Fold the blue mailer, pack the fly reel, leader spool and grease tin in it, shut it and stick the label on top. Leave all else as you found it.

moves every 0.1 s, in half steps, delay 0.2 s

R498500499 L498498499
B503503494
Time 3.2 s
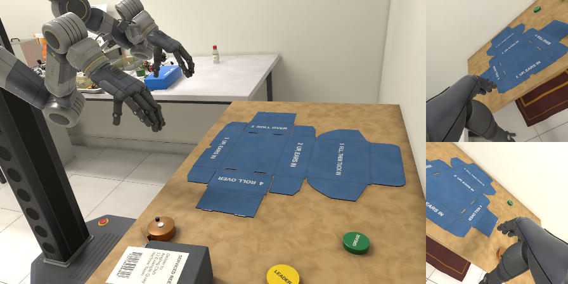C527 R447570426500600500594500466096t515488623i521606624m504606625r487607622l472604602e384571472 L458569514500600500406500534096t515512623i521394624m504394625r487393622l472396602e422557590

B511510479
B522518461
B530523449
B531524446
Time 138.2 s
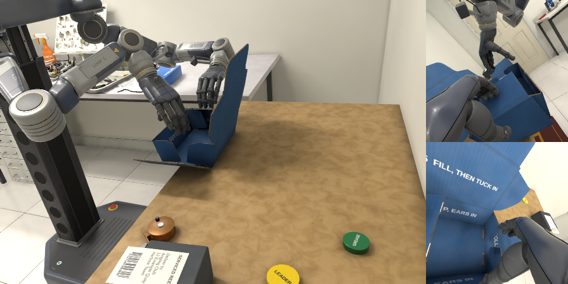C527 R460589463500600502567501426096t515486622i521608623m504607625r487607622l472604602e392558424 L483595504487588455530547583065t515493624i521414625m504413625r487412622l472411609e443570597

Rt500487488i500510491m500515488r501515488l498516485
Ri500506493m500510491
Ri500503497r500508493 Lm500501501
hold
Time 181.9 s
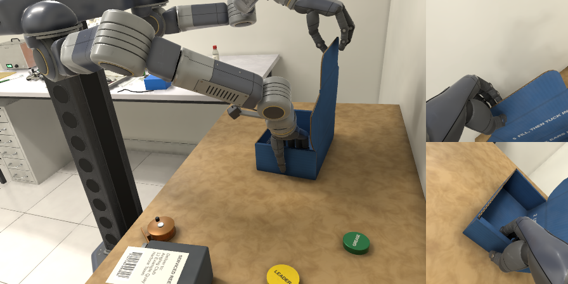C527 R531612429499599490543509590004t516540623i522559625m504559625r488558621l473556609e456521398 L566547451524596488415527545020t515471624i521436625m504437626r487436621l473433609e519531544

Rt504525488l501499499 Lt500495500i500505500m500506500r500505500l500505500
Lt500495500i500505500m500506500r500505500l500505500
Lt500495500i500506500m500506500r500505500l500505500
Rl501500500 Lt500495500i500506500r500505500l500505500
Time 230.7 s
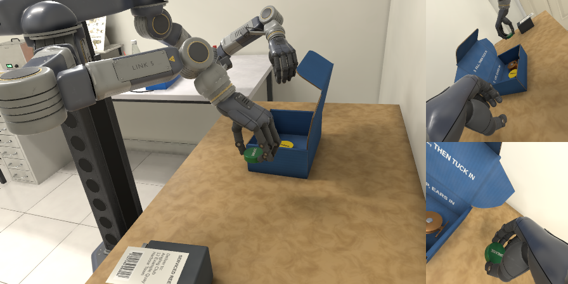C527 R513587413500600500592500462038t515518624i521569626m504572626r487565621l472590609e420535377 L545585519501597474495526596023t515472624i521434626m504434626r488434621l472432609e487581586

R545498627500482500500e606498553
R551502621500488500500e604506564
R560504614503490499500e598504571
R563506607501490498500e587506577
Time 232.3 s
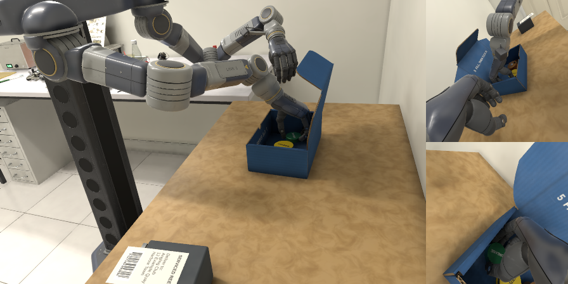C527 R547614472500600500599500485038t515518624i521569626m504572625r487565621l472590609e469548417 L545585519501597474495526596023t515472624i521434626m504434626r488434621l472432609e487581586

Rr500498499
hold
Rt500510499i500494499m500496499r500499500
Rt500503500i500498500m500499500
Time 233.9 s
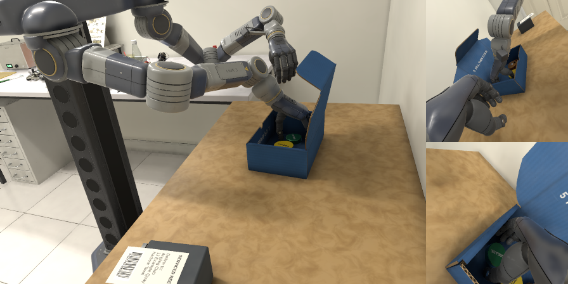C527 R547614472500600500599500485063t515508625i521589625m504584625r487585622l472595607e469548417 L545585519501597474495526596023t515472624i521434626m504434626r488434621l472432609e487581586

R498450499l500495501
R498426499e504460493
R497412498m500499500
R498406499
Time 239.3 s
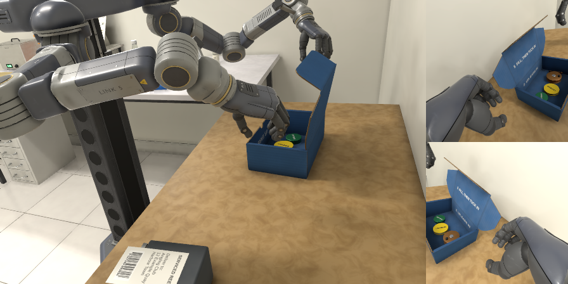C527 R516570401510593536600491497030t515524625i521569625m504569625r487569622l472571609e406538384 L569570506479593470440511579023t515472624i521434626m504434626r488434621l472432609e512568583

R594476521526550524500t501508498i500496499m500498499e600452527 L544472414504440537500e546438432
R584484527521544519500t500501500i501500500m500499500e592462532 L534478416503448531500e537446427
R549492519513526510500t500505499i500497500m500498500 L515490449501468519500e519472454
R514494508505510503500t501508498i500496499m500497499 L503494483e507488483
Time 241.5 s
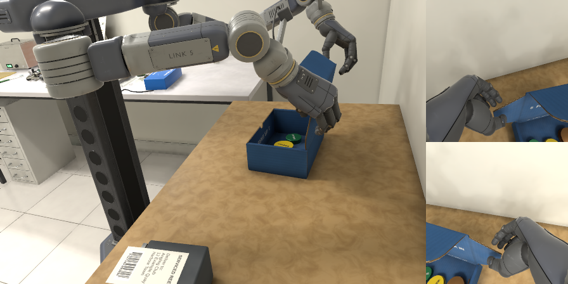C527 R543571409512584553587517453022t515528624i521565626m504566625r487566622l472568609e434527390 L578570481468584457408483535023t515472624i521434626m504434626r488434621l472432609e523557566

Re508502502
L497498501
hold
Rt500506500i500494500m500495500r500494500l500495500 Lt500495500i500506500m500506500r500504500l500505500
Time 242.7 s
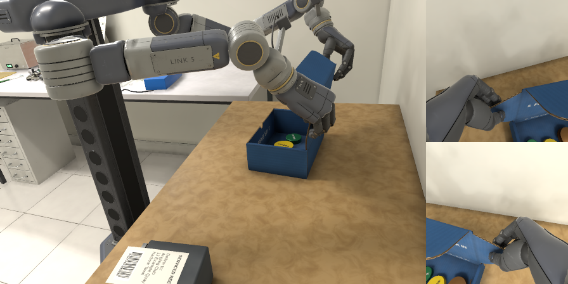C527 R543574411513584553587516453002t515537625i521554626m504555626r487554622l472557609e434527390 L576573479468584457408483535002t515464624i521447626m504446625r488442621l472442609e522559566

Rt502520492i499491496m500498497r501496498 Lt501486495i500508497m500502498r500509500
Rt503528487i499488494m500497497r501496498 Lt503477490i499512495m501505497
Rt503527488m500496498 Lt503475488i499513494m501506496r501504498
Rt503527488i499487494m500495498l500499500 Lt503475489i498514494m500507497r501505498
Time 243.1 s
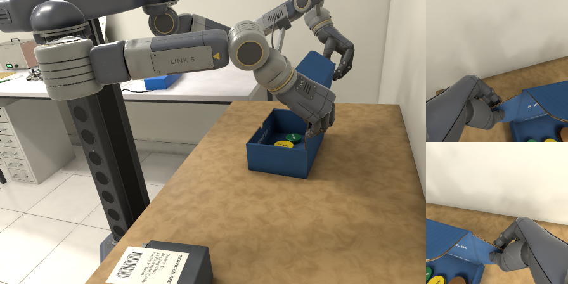C527 R543574411513584553587516453000t515538625i521550625m504552624r487551622l472550609e434527390 L576573479468584457408483535000t515462624i521449625m504448625r487449622l472450609e522559566

Ri498487494 L499498502
Lr501504498
R496496502 L500498504m501505497r501504498
L500498504501500498500
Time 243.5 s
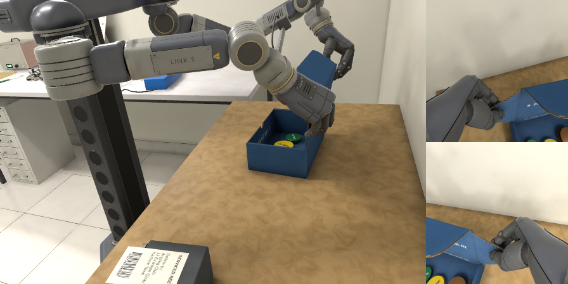C527 R543574411513584553587516453000t516539624i524551626m504551624r488551622l472549609e434527390 L576573479468584457408484536000t515461624i518449625m503449625r487450622l472451609e522559566

R497496501i496485493
L498498503500500500500
hold
hold
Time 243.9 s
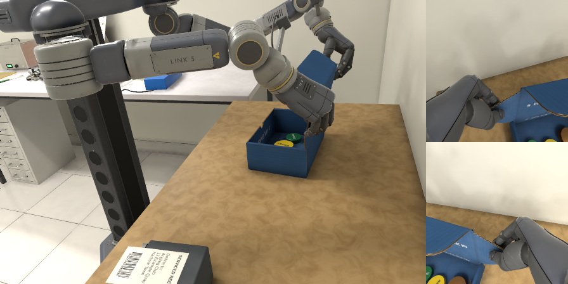C527 R543573412513584553587516454000t515539624i518552626m503552624r488551622l472549609e434527390 L576573479469585457408484536000t515461624i517449625m504449625r488450622l472451609e522559566

R489496503496528502500 L490498506504474498500
R481494510493554505500 L482496508509448496500
R476492514490562506500e500420516 L474494509509440496500e501496507
R477494517491560504500e516446521 L474496506508442498500e505490496
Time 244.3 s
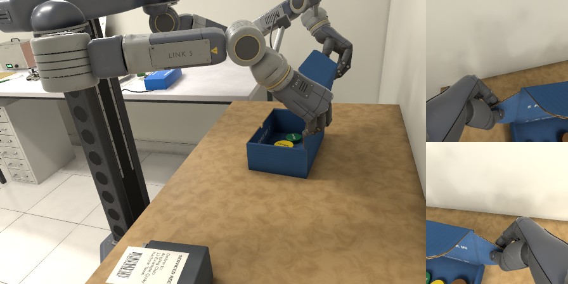C527 R542573412519585549580516442000t515539624i517551625m503552624r487551622l472549609e433524390 L576573479475586455404484524000t515461624i517449625m504449625r488450622l472451609e521560567

R482494520493560505500e530478519 L474496501508444498500
R485494522493560505500 L474496497508446498500
R489494524492558502500 L475496495506448497500
R490494526492556502500 L474496492506452497500
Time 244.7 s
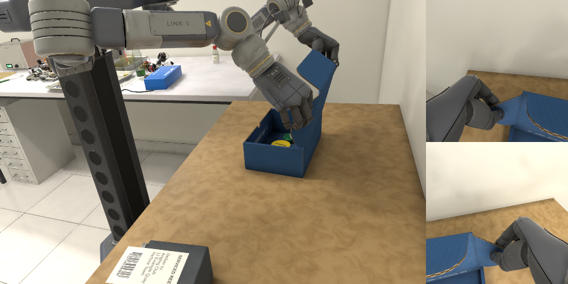C527 R538572415533589531547513413000t514539624i517551625m503552624r487553622l472549609e435512394 L571572480497589454403487481000t514462624i518450625m504448625r487448623l472451609e522559566

R491494527496542502500 L475498491505466498500
R493496524499520502500 L478498490503484499500
R496498523 L480498486
R500498525e514496512 L479498484
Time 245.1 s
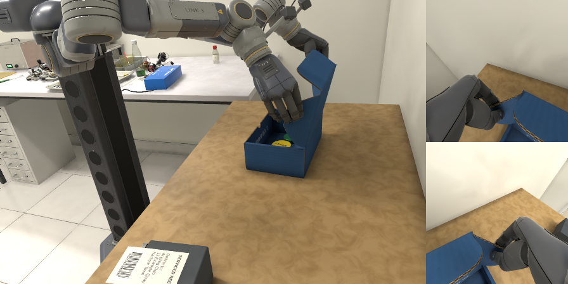C527 R537572420540591514514509401000t514539624i517551625m503552624r487552622l472549609e445508401 L567572479512591460412491453000t514461624i517449625m504448625r487448622l472451609e524556558

R502496522t503524489i503483493m501494497r500498499 L483500486t503476489i502515493m500505498
hold
Lt502477490i503518492
Rt502523490i503480492m501495498r500499500
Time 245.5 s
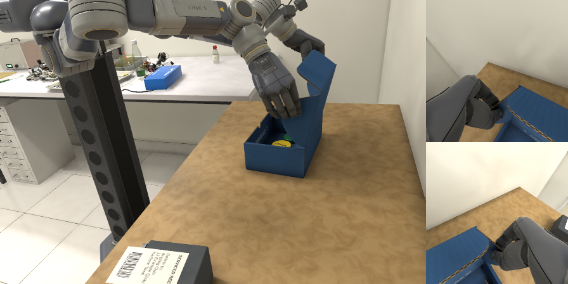C527 R537571423540591513513509401000t515541624i516554626m504551624r488548621l472549609e448506403 L564571477513591460413492452000t515460624i516447625m504449624r488452621l472451609e524556555

hold
R500498509t500512496i502489496m500498499 L492500493t501488495i501510496m500502499r500501500
R497498514t498500500i497499499m499500500r500501500 L488498493t499500500i499500500m500499500r500499500
R495498520t498499500i496501500m499502500r500502500l500502500 L483498490t500501500i499499500m500498500r500498500l500498500
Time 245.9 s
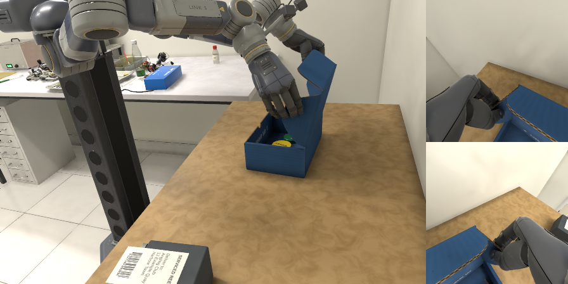C527 R537571423540591513512509401000t517540624i520554627m504551624r488548621l472549609e448506403 L564571477513591460413492452000t515460624i518447626m504449624r488452621l472451609e524556555

R497498521t499498500i498502500m500503500r500504500l500503500 L483498490t500503500i499498500m500497500r500496500l500497500e501496494
R501498519t499497499i499502499m500504499r500505500l499504500 L484500488499502502500t500504500i499498499m500496500r500495500l500495500e502494492
R501500519t500492499i499507498m500508500r500510500l500512501 L486500488t500508500i500491500m500492500r500487501l500488500
R501500514t500493500i501509499m500508501r500508500l500511500 L488500489t500506500i502491499m500492500r500489500
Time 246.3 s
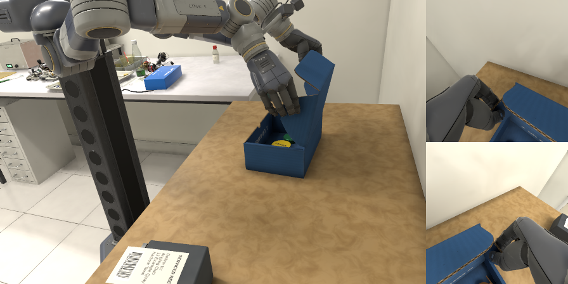C527 R536571426540591513513509401002t515539624i516558627m503553624r488550621l472551609e448506404 L562571476513591460413492452002t515462624i516443626m503447625r488451621l472449609e524556554

Ri504506498r500509501l502507499 Li505494498r500491500l500493500
Ri505501498m501502501r500506501l501506499 Lm501497500l500495500
Ri505497498l500504500 Li503502499
Ri504495499m501501501 Li503504500m501499501
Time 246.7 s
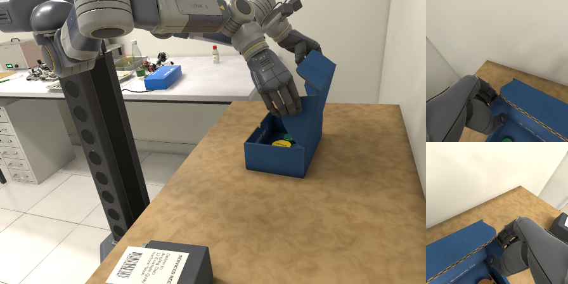C527 R537571428540591514513509401019t515531624i517568626m503562625r488560621l472562609e450506405 L560571474513591460413491452019t515469624i518433625m503437625r488438621l472438609e524555552

Ri503494499 Li503505500
Ri501493499 Li502506499m500501500
Ri500492499m500500499 Li500507499
Li500507499
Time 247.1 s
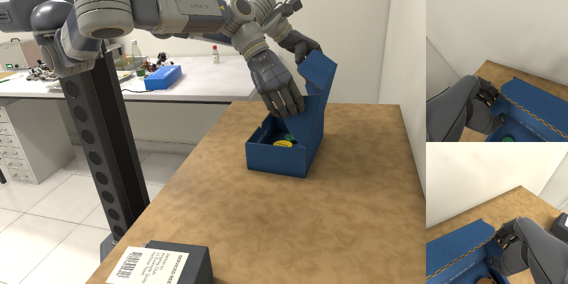C527 R537571428539591514513509401020t515531624i523568625m504564626r488564621l472566609e449506405 L560571474512591460413491452021t515469624i523432625m504436626r488436621l472435609e524555552

Ri499493500
Li500505499
R498498503
Li499504500
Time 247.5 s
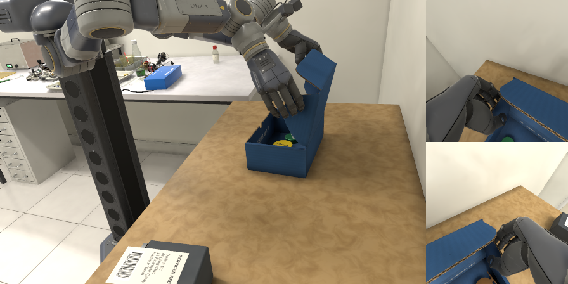C527 R537571428540591514513509401018t515531624i523564625m504563625r488564621l472566609e449506405 L560571474512591460413491452018t515469624i523436625m504437625r488436621l472435609e524555552

Ri499496499
Li498504499
Ri499496499 Li498504499
Re505516496
Ri499497499e506546485
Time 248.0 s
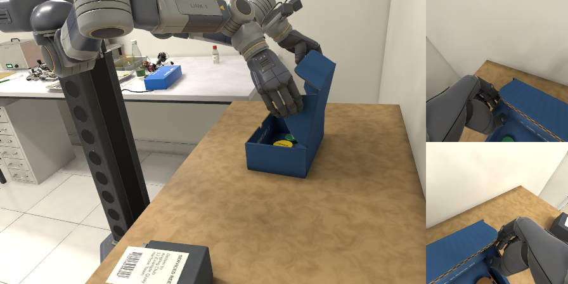C527 R536571428540591514513509401017t515531624i522562626m504563625r488564621l472566609e449506405 L560571474512591460413491452018t515470624i523437626m504437625r488436621l472435609e524555552

Re507574479 Li499503499
Re508584482
R499498502i500498499e509582489 Li500502499
Re511580497
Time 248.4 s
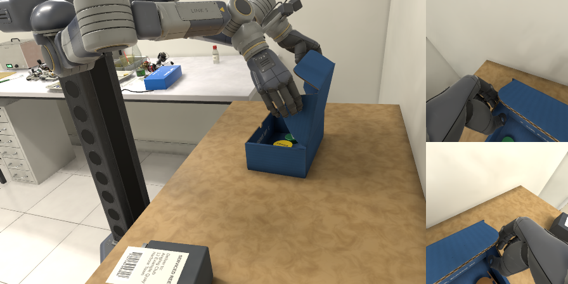C527 R536571428539591514513509401017t515531624i521562625m504564625r488564621l472566609e450515402 L560571474512591460413491452017t515470624i521438625m504437625r488436621l472435609e524555552

Re511582501
Rt500498500i500499499m500501500r500502500l500502500e509582508 Lt500502501i501500500m500498500r500498501l500498500
R497500498t500490500i500508499m500510500r500510500l500510500e505564507 L500500504t500510500i500490500m500490500r500490501l500490500
R495500493t500482500i500515499m500517500r500516500l499516500 L504500509t500518500i500482500m500487500r500486501l499483501
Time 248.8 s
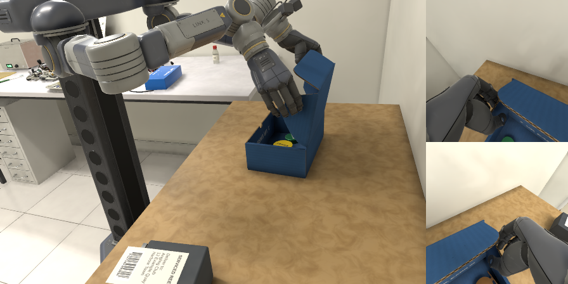C527 R537571428539591514513510401017t515531624i521563625m504564625r488564621l472566609e452532401 L560571474512591460413491452017t515470624i520438625m504437625r488436621l472435609e524556552

R494500485500496500500t500479500i501524499m500515501r500515501l499519500 L508500514500504500500t500520500i500474499m500483501r500481500l499480500
R495498481501492498500i501523499m500514500r500513500l501513500 L512498516497510501500i500478498m500485500r500486499l501487499
R497500477501484498500i501513500r500509500 L516500516497516501500i500491499m500490500r500491499l501494499
R500502475504478498500i500500501l501502500 L520500514497522501500t500503500i500502501
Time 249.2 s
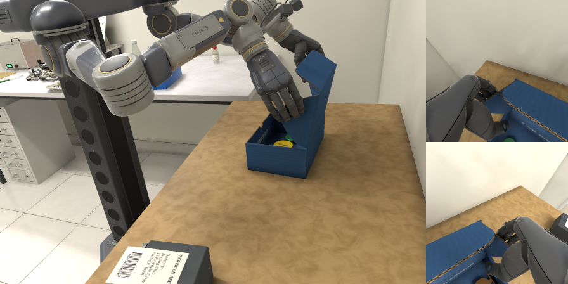C527 R536571427539591515515510402049t515514624i521579624m504578625r488578622l471582610e451540400 L561571476512591460412491454050t515486624i521419625m504423626r488422622l471417610e524556554

R497490477504482498500i500495501 L514490515497518501500l500499500
R486472485501490498500 L505472519i500504501
R479454488i500498500l500502499e486476488 L498454524500502500500e507476513
R475444488e488468489 L493444528e508468514
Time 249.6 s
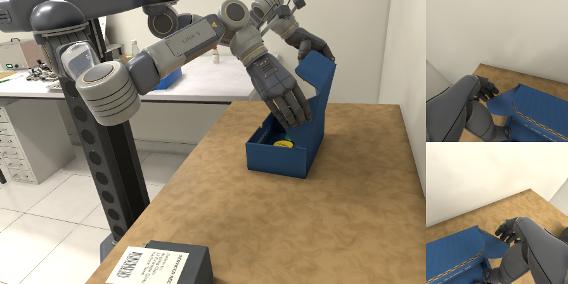C527 R536571422538590522527511404066t515507624i521589625m504587625r488587622l473588610e445542396 L565571479505590457407489466066t515493624i521412625m504413626r488413621l472411609e523557561

R455460482495492504500e470478483 L488460546505508498500
R432492473488480509500l499504499e442496469 L481492570515522494500
R423514470481470512500e428508469 L478514579520532493500
R428518473480466514500l499503499e430508474 L479520573523534492500
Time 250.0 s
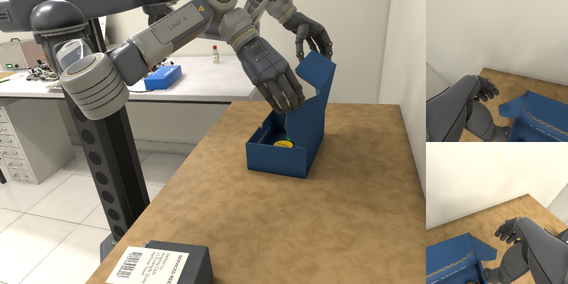C527 R530561419536591522531510405065t515507624i521587625m504587625r488587622l473587610e440537393 L564561486504591458406490469065t515493624i521413626m504413626r488413621l472411609e524552565

R455508479483458509500l500499500e434504479 L489510549517540491500
R482506487487450502500l500499500e448514487 L500504521508550491500
R511498493494444494500e457524492 L514496496499558493500
R532492493500438491500e470530497 L526490483492562493500
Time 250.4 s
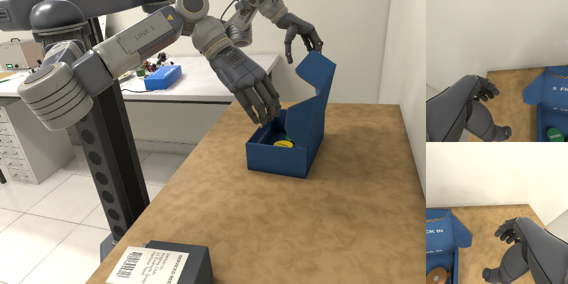C527 R515564413524596517554501416065t515507624i521587625m504587625r488587622l472589609e424538387 L560565501501596471400499494065t515493624i521413626m504413626r488413621l472411609e519555581

R544486491502434488500e492528502 L535486471490566494500
R556484490501432487500 L544484463488566493500
R566482489501432487500 L548482456488566493500
R569482491502432488500 L548482451488568493500
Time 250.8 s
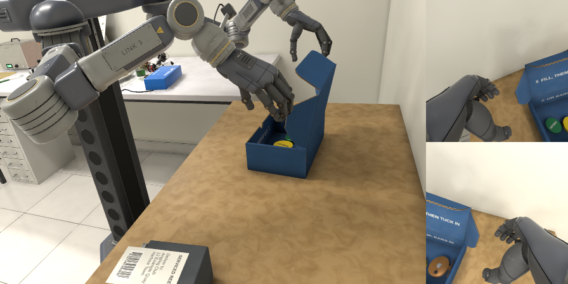C527 R521563411520595525586496448065t515507624i521587625m504587625r488587622l472589609e418543386 L565563497491595469408504539065t515493624i521413626m504413626r488413621l472411609e516558584

R567484494502434488500 L544484451489566491500
R561486498501436487500 L538486453489564491500
R547488502501440487500 L526488457491560492500
R536490506500446488500 L515490465492554493500
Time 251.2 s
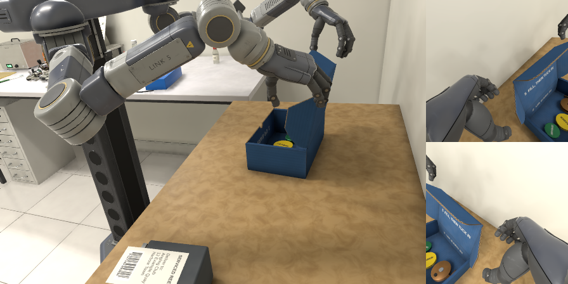C527 R534559409514593534599489490065t515507624i521587625m504587625r488587622l472589609e431546390 L574560488481593468434512574065t515493624i521413626m504413626r488413621l472411609e522554572

R527496509500454488500 L507496472491546495500
R519512515499468493500 L497512473493532496500
R514532524499484497500 L489534471498516496500
R511556529499494497500 L484556472499506497500
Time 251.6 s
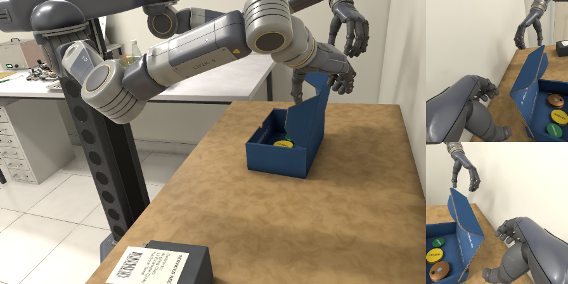C527 R544557410506592539593480532065t515507624i521587625m504587625r488587622l472589609e449541399 L579557479471592472471520594065t515493624i521413626m504413626r488413621l472411609e527543553

R510570531e505536507 L481570473
R506550522500500500500 L487550483
R501518507 L494518494
hold
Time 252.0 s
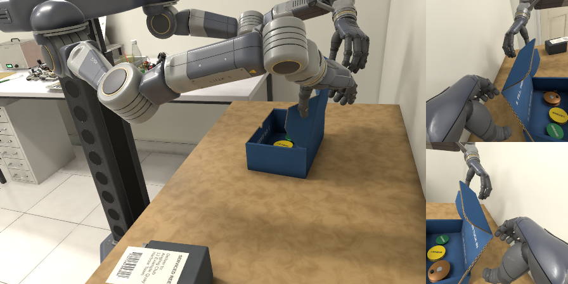C527 R548568416504592540587478543065t515507624i521587625m504587625r488587622l472589609e452546403 L577569472470591473483523596065t515493624i521413626m504413626r488413621l472411609e526548549

hold
R497498501
hold
L495500502
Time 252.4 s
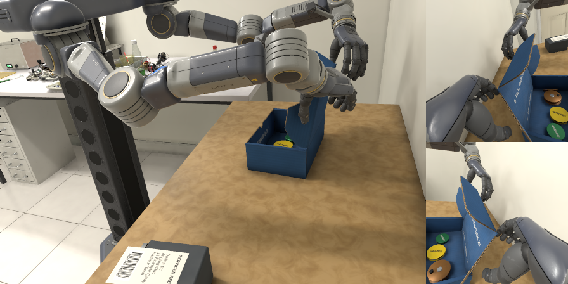C527 R548571417503592540588478543065t515507624i521587625m504587625r488587622l472589609e452547403 L576571471470592473483522596065t515493624i521413626m504413626r488413621l472411609e526550548

hold
hold
hold
R493498512501508503500 L489498496502496501500
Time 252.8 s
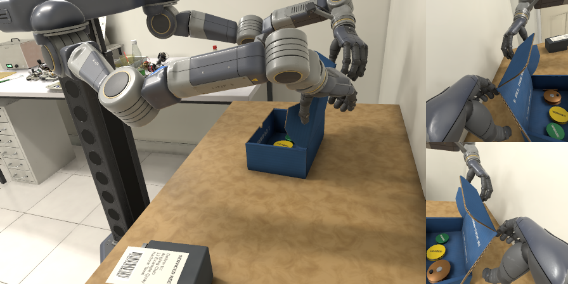C527 R548571417503592540588478543065t515507624i521587625m504587625r488587622l472589609e452547403 L576571471470592473483522596065t515493624i521413626m504413626r488413621l472411609e526550549

R487498523501518507500 L479496493504492505500e497508514
R482498524498526508500 L472498496507480504500
R482498524497530505500 L470498499506470501500
R483498527497530501500 L466498499503468499500
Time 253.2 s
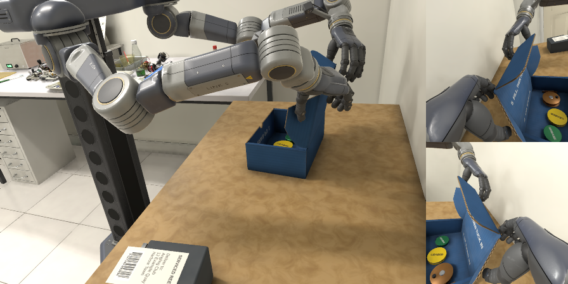C527 R547571419504592540591480537065t515507624i521587625m504587625r488587622l472589609e449549401 L574571471469591474480521596065t515493624i521413626m504413626r488413621l472411609e525551551

R481500533496524495500t501501500 L463500497498472495500
R474504538492514486500e456526484 L455504498494482485500
R467506541489504478500e452532487 L446506502489496478500t502499500
R463510541487492474500e453540494 L444510505486510476500t502498500
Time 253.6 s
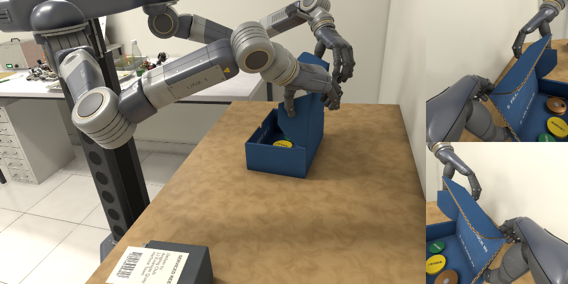C527 R544571426513593535597480517066t514506624i521587625m504587625r488587622l472589609e440553396 L567571470479593469458520589066t514494624i521413626m504413626r488413621l472411609e522560561

R461516536487482474500e458546501 L448516510485518473500
R463524529486484476500t503502500e456548505 L454524516487516474500t503497500
R464530523488490477500e451550509 L458530518490508476500
R466532520489494478500t503502501 L463532516489504478500
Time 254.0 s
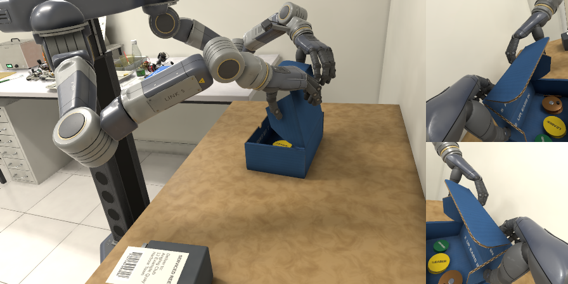C527 R537574433528592527590465526065t513506624i521587625m504587625r488587622l472589609e429562394 L556574471494592461470536588066t514494624i521413626m504413626r488413621l472411609e515572569

R468532516490498481500t503501501 L469532515490504481500e450548520
R472534514489498482500t503501501 L474534513492504482500t503499501e450544515
R478532511491498483500 L480532512491502483500e450542511
R487520507494500490500 L487520507494500490500
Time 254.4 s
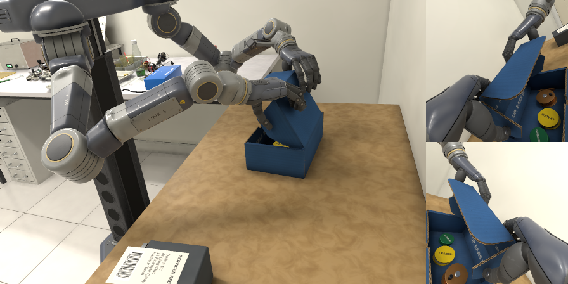C527 R530581436542589520582454533065t514507625i521587625m504587625r488587622l472589609e418572397 L550581475507589454480546586064t514492624i521413626m504413626r488413621l472411609e504583575

R495506504498500496500i500499501 Lt503499500
Rt501500500i500498501r500497500l500497500 L497502501500500500500
Rt500504500i500495500m500498500r500494500l500494500 Li501501500
Rt500508500i500494500 Lt502500500
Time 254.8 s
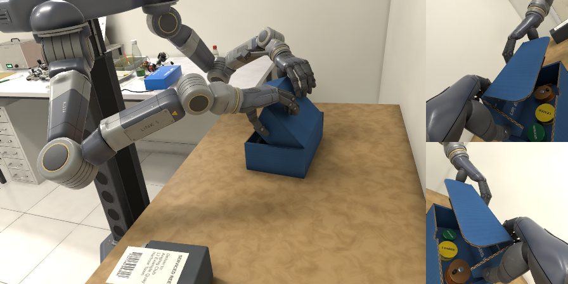C527 R528584437547586517579450535065t515507625i521587625m504587625r488587622l472589609e413578400 L548584476513586451483550585064t515492625i521413626m504413626r488413621l472411609e497589576

R497500501t501510500m500497500
R495504502t501508500r500498500l500498500 L495504502
R493510505t501504500r500498500 L492510502
R490512506t500501500r500498500l500498500 L489512503
